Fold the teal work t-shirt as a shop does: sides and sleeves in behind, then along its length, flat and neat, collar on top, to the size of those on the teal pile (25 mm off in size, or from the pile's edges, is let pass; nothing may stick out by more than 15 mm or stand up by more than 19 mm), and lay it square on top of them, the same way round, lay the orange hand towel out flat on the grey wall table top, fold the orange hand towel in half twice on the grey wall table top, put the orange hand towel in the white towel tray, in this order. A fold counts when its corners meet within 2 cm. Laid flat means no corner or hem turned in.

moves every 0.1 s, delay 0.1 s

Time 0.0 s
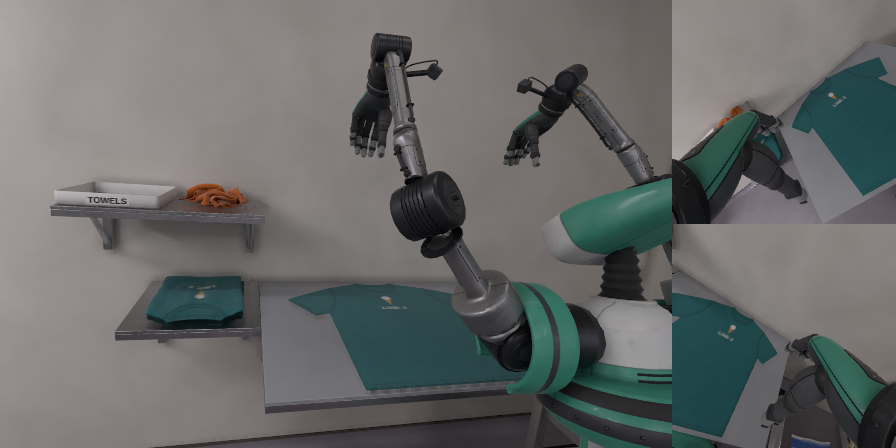C511 R624496498500600501486499599096t515488623i521606624m504606625r487607622l472604602e678512452 L523499465500600500515500401096t515512623i521394624m504394625r487393622l472396602e539521398

hold
B500500502
B501499508
B502498517
R500500500 B503498527
B504497536
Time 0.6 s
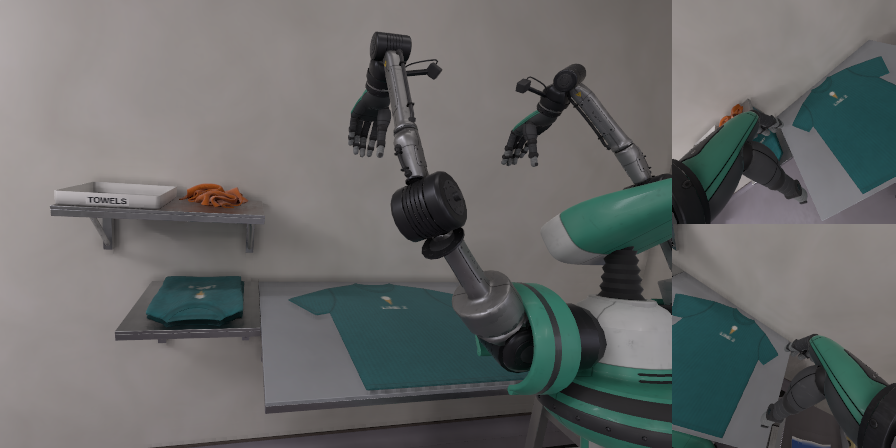C511 R622496498500600501483499599096t515488623i521606624m504606625r487607622l472604602e677512453 L521499463500600500517500401096t515512623i521394624m504394625r487393622l472396602e539521396

B505496544
B506496552
B507496560
B508495567
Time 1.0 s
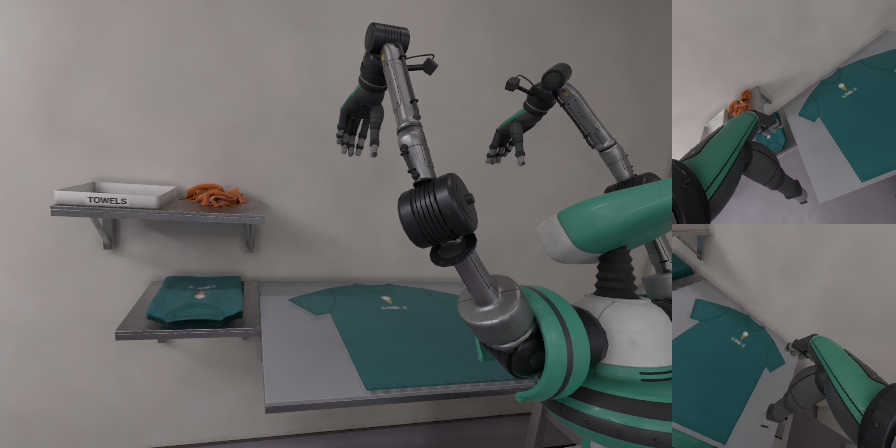C511 R611496497499600501472499596096t515488623i521606624m504606625r487607622l472604602e670512458 L515500450500600500528500404096t515512623i521394624m504394625r487393622l472396602e540521386

B509494572
B510494577
L501499500 B510493582
B510493585
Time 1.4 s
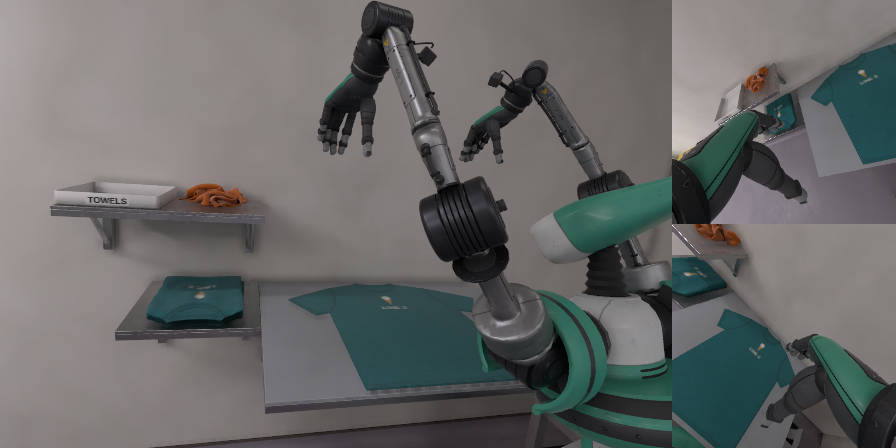C511 R592496492499600501453499588096t515488623i521606624m504606625r487607622l472604602e658512466 L508500428500600500547500412096t515512623i521394624m504394625r487393622l472396602e545521370

B510493587
B511493589
B511493589
B511493588
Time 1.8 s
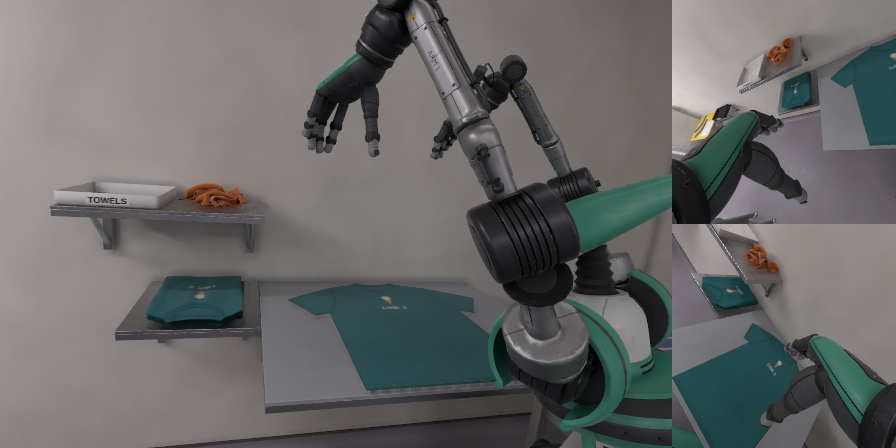C511 R572496481499600501433499575096t515488623i521606624m504606625r487607622l472604602e642512472 L505499398500600500567500426096t515512623i521394624m504394625r487393622l472396602e556521351

B510494587
B510494585
B510494581
B509494576
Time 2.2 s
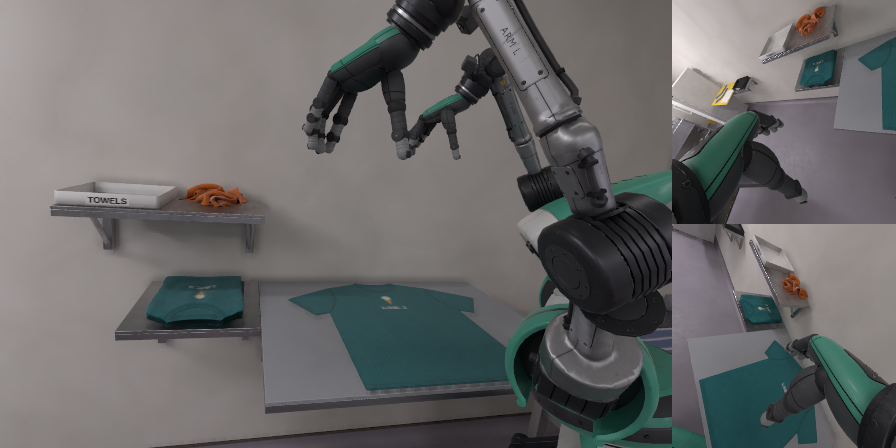C511 R554496466499600500417499556096t515488623i521606624m504606625r487607622l472604602e625512474 L510499369500600499583500444096t515512623i521394624m504394625r487393622l472396602e570521336

B508494570
B507494564
R501499500 B507495558
B506496550
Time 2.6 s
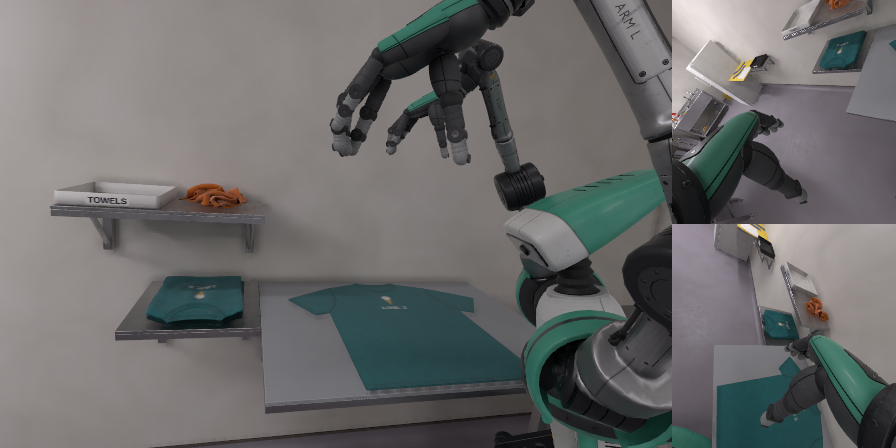C511 R543496450499600500408499538096t515488623i521606624m504606625r487607622l472604602e611512473 L519500347500600500592500462096t515512623i521394624m504394625r487393622l472396602e585521326

B505497542
B504497533
B503498525
B502499515
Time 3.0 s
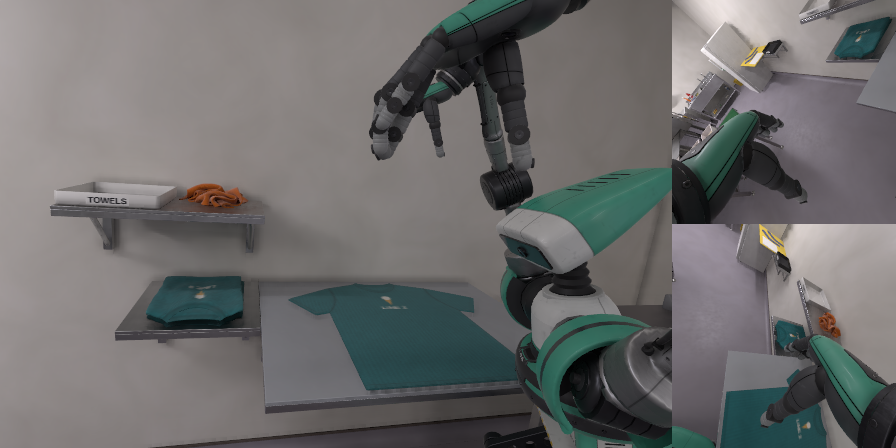C511 R538496439499600500404499527096t515488623i521606624m504606625r487607622l472604602e602512470 L527500334500600500596500474096t515512623i521394624m504394625r487393622l472396602e595521322

hold
hold
hold
hold
